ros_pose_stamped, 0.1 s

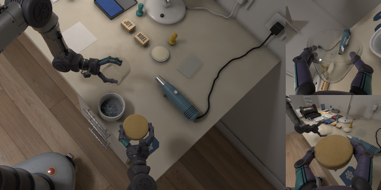R 414 155 199, -8 94 -34, 100 9 0, 63, tips 0 -37 96, 8 37 97, -8 37 97. L 349 357 114, 99 -14 -1, -8 -50 -86, 62, tips 0 38 96, 8 -36 97, -8 -36 97. Camera 355 -37 902, 10 38 -92, 99 5 12
right_pose: {position: {x: 0.4139, y: 0.1547, z: 0.1986}, orientation: {x: -0.551, y: -0.606, z: -0.389, w: 0.423}}
right_gripper: {position: 0.0626}
right_thumb: {thumb_x: 0.0000, thumb_y: -0.0371, thumb_z: 0.0963}
right_index: {index_x: 0.0076, index_y: 0.0366, index_z: 0.0971}
right_middle: {middle_x: -0.0076, middle_y: 0.0370, middle_z: 0.0970}
left_pose: {position: {x: 0.3489, y: 0.3574, z: 0.1137}, orientation: {x: -0.590, y: 0.398, z: -0.633, w: 0.305}}
left_gripper: {position: 0.0621}
left_thumb: {thumb_x: 0.0000, thumb_y: 0.0376, thumb_z: 0.0958}
left_index: {index_x: 0.0076, index_y: -0.0357, index_z: 0.0968}
left_middle: {middle_x: -0.0076, middle_y: -0.0360, middle_z: 0.0968}

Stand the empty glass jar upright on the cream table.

right_pose: {position: {x: 0.4138, y: 0.1547, z: 0.1987}, orientation: {x: -0.550, y: -0.606, z: -0.389, w: 0.423}}
right_gripper: {position: 0.0478}
right_thumb: {thumb_x: 0.0000, thumb_y: -0.0025, thumb_z: 0.0887}
right_index: {index_x: 0.0076, index_y: 0.0088, index_z: 0.0932}
right_middle: {middle_x: -0.0076, middle_y: 0.0082, middle_z: 0.0931}
left_pose: {position: {x: 0.3388, y: 0.3684, z: 0.1094}, orientation: {x: -0.629, y: 0.325, z: -0.642, w: 0.293}}
left_gripper: {position: 0.0471}
left_thumb: {thumb_x: 0.0000, thumb_y: 0.0011, thumb_z: 0.0872}
left_index: {index_x: 0.0076, index_y: -0.0062, index_z: 0.0919}
left_middle: {middle_x: -0.0076, middle_y: -0.0066, middle_z: 0.0920}
